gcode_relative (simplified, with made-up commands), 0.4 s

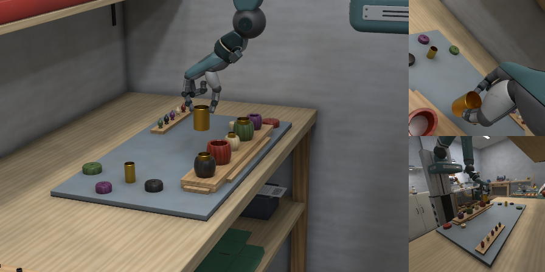R 509 44 156, 1 0 -100, 100 7 1, 21, tips 15 22 124, 15 71 125, 6 44 63. Base. Camera -90 1494 623, 36 -88 -33, -93 -37 -2

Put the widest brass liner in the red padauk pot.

G91 G1 X-45.1 Y27.8 Z-1.2 A-0.1 B0.0 C4.3 S5.4
